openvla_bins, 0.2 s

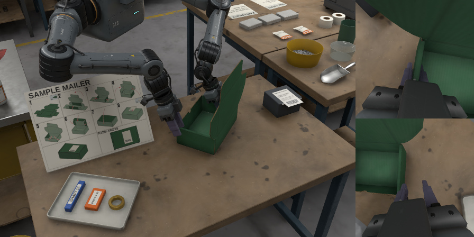R 2 37 1384, 36 79 50, -22 59 -78, 40. L 198 -32 1628, 45 80 41, -45 59 -66, 16. Base. Camera 1002, -2 -79 -61

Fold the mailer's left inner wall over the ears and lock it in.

101 133 116 125 95 122 109 128 128 129 129 129 128 34 128 128 128
